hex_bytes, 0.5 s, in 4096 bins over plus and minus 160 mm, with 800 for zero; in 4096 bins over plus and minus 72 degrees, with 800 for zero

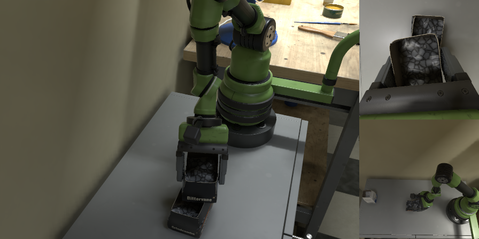R 43 504 472, -5 85 -53, -100 0 10, 72. Camera 587, 0 61 79, 100 0 0

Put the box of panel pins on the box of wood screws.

86E80173D8008008006A3
